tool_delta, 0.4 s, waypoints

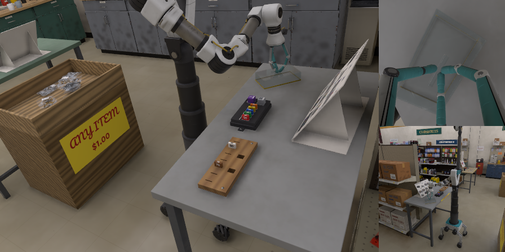R 351 696 1442, 11 99 2, 21 -1 -98, 6, tips 0 -17 199, 6 1 199, -6 1 199. Base. Camera 1636, -8 55 83, 99 15 0

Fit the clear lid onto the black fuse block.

R501499488500500500501t500511496i497488497m501487498 B500500500
